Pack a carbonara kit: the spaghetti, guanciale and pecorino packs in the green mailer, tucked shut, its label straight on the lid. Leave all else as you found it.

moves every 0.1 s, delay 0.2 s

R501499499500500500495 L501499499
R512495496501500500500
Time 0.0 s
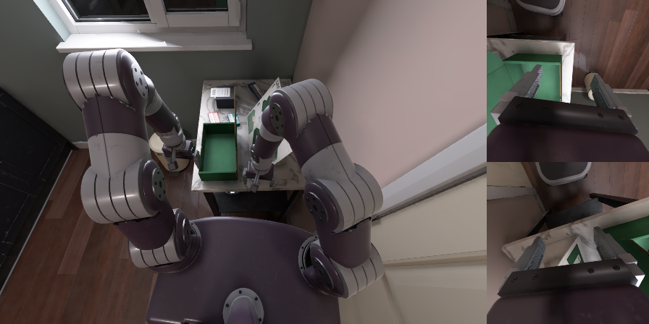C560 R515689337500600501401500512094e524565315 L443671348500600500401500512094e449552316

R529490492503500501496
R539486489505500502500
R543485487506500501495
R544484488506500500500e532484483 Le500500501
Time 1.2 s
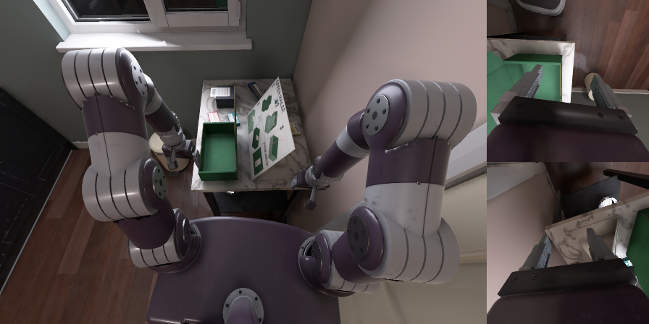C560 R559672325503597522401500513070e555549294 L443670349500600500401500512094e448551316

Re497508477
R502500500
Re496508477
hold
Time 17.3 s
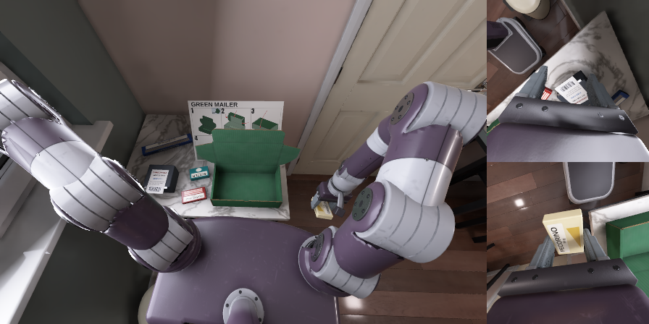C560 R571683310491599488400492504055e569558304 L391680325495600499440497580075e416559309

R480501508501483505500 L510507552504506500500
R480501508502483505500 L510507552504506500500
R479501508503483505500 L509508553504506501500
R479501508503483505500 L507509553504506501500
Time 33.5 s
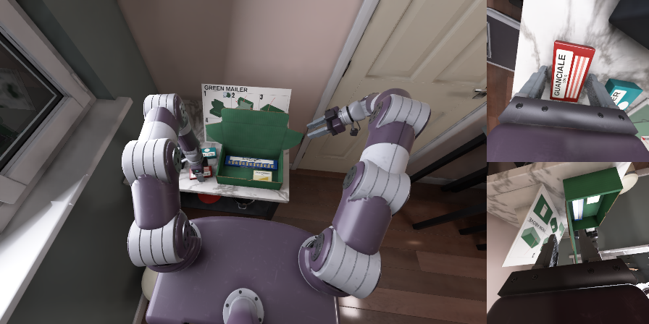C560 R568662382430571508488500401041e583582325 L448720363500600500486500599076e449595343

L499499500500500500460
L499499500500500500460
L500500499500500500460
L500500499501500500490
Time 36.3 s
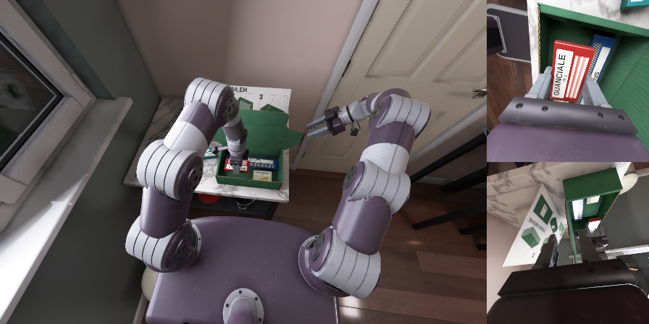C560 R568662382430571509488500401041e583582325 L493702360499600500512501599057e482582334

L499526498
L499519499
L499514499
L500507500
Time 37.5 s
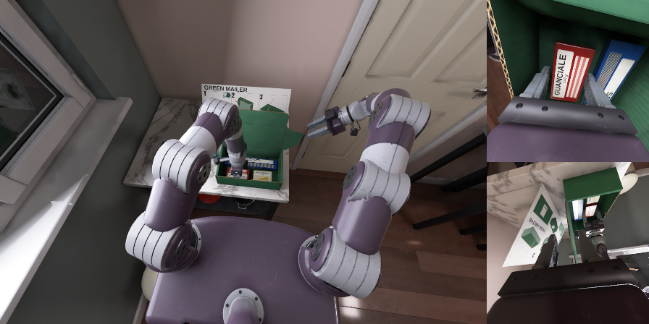C560 R568662382430571508488500401041e583582325 L492717360499600500512500599066e483592337

L499457499
L499456499
L496458500500500500497
L483467504506500499500
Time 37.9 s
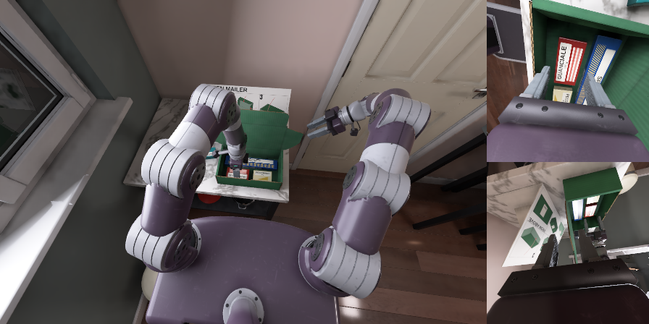C560 R568662382430571508488500401041e583582325 L493699360500600501512499599066e481576332

L468476509512499498495
L461481510515499497500
L461482510516500496496
Re501501501 L465482509515500498500e473491478
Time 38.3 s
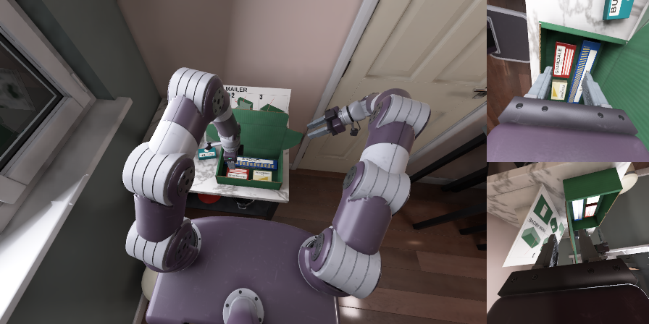C560 R567662382430571508488500401041e582582325 L484686363502599513511487599058e472565326

L468483509514499500500
L468483509514499501495
L466482508515498502500
L469484507514498502495
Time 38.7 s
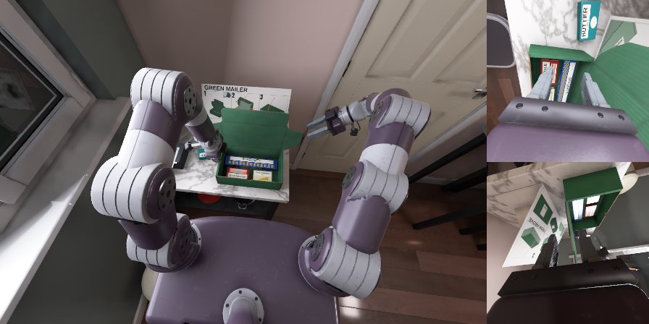C560 R568662382430571508488500401041e583582325 L470679367505594534511465593049e461564313

L477488505510498502500
L483490505508499502500e495507481
L483490505507499503500e496501490
L481490504507498503496e495498495
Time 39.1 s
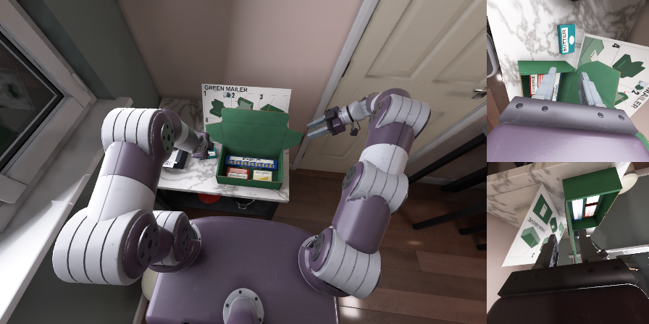C560 R568662382430571508488500401041e583582326 L460674370503587549509451587044e457567301

Re500500501 L474487506511497504500e494495498
Re500502500 L470485507512497503500e492493502
Re499502500 L481489510504499497500e489488516
Re500502500 L495494512494503491500e487480536
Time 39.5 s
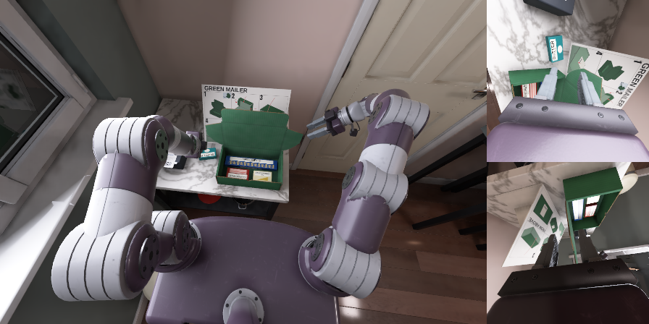C560 R568662382430571508488500401041e583583325 L450670373497579562510439578040e453566298

Re500502500 L501498513489505488500e484478546
L503500512488505487500
L504499511488505487500
L504497511488506487500
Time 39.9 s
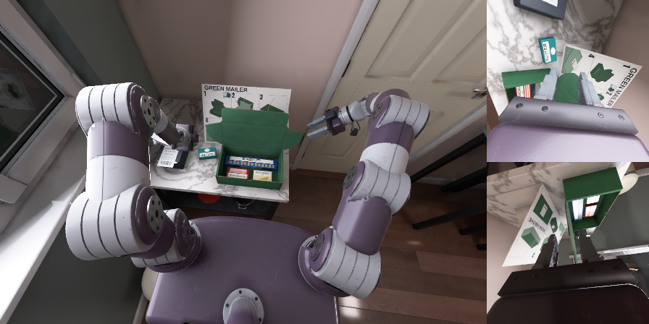C560 R568662382430571508488500401041e583583325 L448667378508582557506443582040e449559311

L504497512488506487500
L504497512488505487500
L504496512488505487500
L503496511487506487500
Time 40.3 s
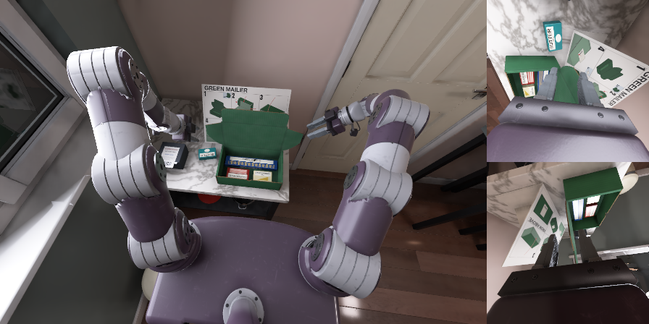C560 R568662382430571509488500401041e583583325 L450667383529588539503459591040e442556325

L503496510487506486500
L503496510488505486500
L504495511489505487500
L504494512488505487500
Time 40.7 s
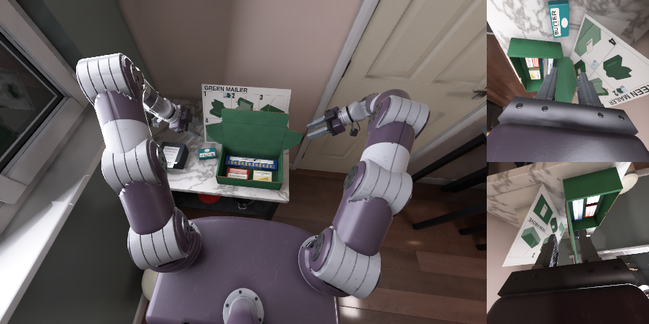C560 R568662382430571509488500401041e583583325 L452666388548586518505477597040e437565332

L504494512488505486500
L504495511489505486500
L503496506493504491500
hold
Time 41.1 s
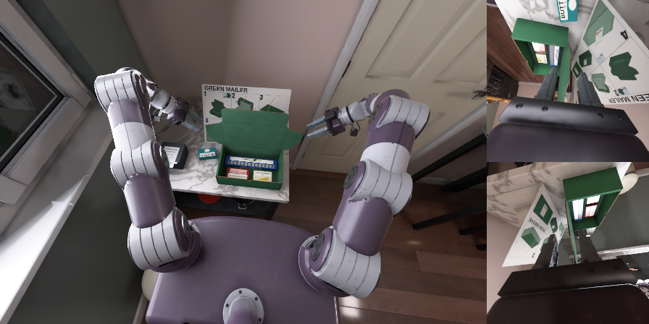C560 R568662382430571509488500401041e583583325 L453664393564576498509495599040e433579340

hold
hold
hold
hold
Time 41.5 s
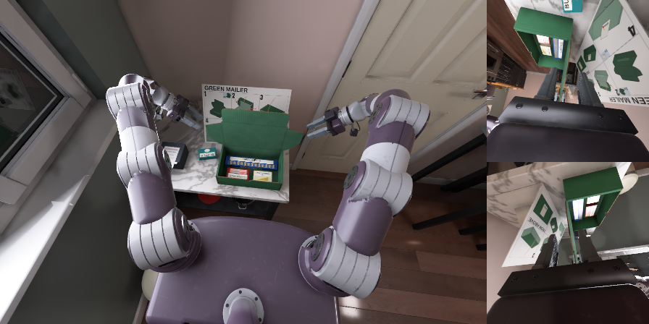C560 R568662381430571509488500401041e583583324 L454663395570571491513500599040e432587343

R491508499 L509508498
R483516499 L517515496
R480519498 L521518496
R482517498 L520516496
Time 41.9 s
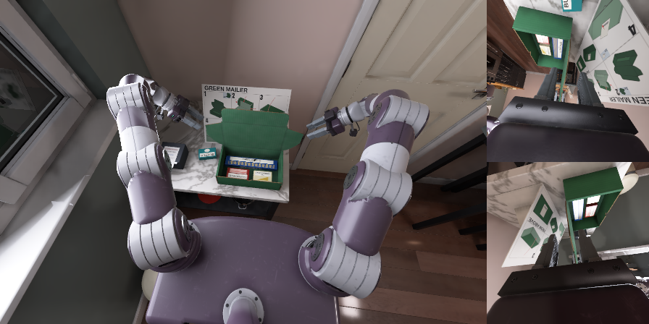C560 R565665382430571508488500401041e581584326 L456666394570571491513500599040e433588344

R489510499 L512510497
R496503499 L504502498
hold
hold
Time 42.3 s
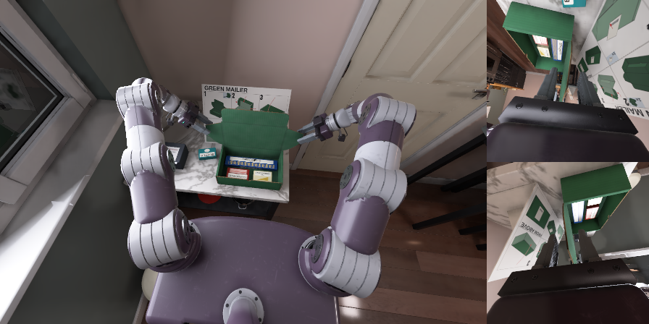C560 R559671381430571508488500401041e579586327 L463671393570571491513500599040e436589344

hold
R500499499500500500460 L500499499500500500460
hold
hold
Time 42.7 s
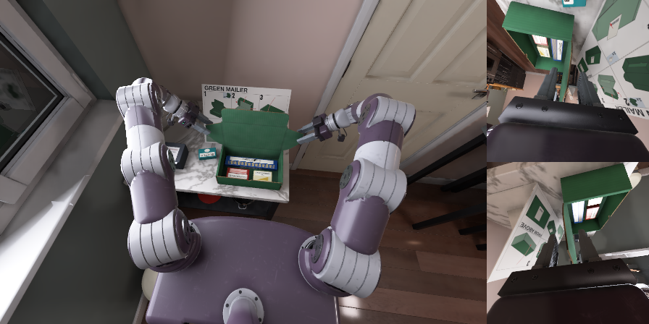C560 R559671382430571508488500401040e579586327 L463671393570571491513500599036e436589344

hold
R499500497500504500500 L500500497500495500500
R498500493500511500500 L500500493500488500500
R497500490500516500500 L500500490500484499500
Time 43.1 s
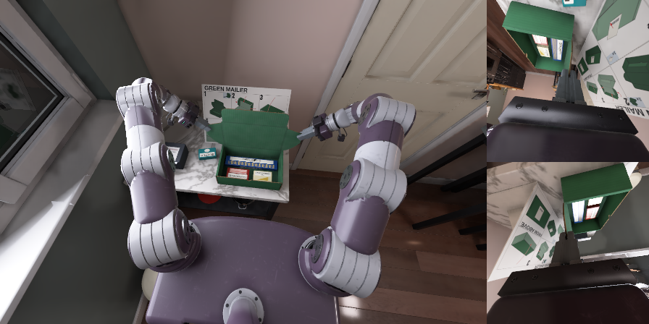C560 R559671382430571509487500401002e579585327 L463671393570571492512500599002e436587344

R496500488499518500500 L500500489500483500500
R496500489499518500500 L501500489500482500500
R495500490499518500500 L502500490500482500500
R495500490499518500500 L502500490499482500500
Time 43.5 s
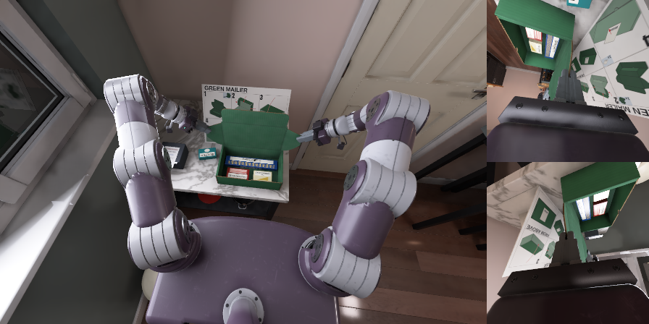C560 R558671379433570524467501406002e579577323 L463671391571571507491499600002e435580341

R494500490498518500500 L503500490499482500500
R493500490498517500500 L504500490499483500500
R493500490499517500500e490487496 L504500490499483500500e504493495
R492500491499517500500 L505500490499483500500e509489492
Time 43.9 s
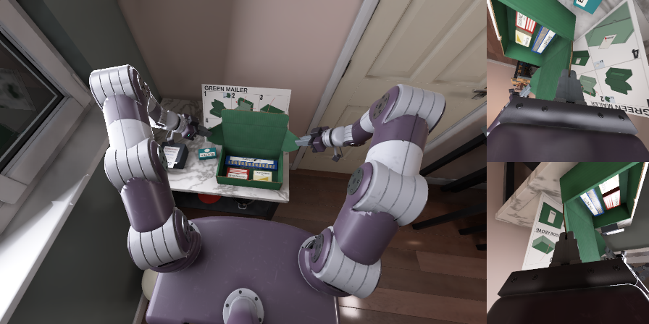C560 R556671375444570544439501421002e575569317 L464671386565570529460499592002e436570335

R491499492498517500500 L506500490499483500500
R491499492498517500500 L507500490499483500500
R490500493499517501500 L507500491499483500500
R490500493499517501500 L508500492499483500500
